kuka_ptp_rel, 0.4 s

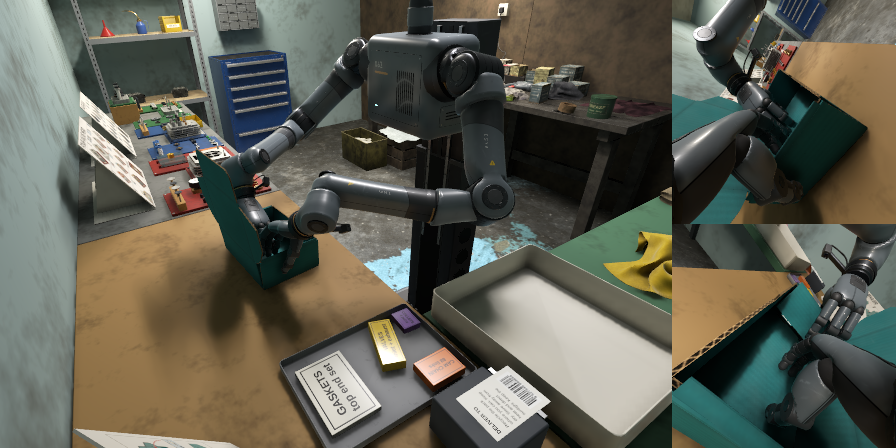R joints 34 32 -45 90 72 -61 -60, 559 -31 20, 20 5 -98, -12 99 3, 52, tips 17 12 123, 27 81 125, 6 81 125, -16 81 121. L joints 15 37 -27 107 67 -57 -63, 551 106 57, 37 -13 -92, -4 99 -16, 54, tips 17 -10 123, 27 -85 125, 6 -77 124, -15 -76 121. Torso joints 692. Base. Camera 797 857 597, -42 -76 -50, -86 50 -5

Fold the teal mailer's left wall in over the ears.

R: PTP_REL {A1 -0.06, A2 0.06, A3 0.04, A4 0.08, A5 0.02, A6 0.00, A7 -0.03}
R: GRIP(58.8)
R: SET_index({index_x 0.0, index_y -0.3, index_z -1.2})
L: PTP_REL {A1 -0.51, A2 -0.19, A3 -0.85, A4 -1.71, A5 -1.12, A6 1.44, A7 -1.46}
L: GRIP(40.2)
L: SET_thumb({thumb_x 0.0, thumb_y -4.9, thumb_z 0.0})
L: SET_index({index_x -0.3, index_y 3.2, index_z -0.2})
L: SET_middle({middle_x 0.0, middle_y 3.7, middle_z 0.0})
L: SET_ring({ring_x 0.4, ring_y 2.4, ring_z 0.0})
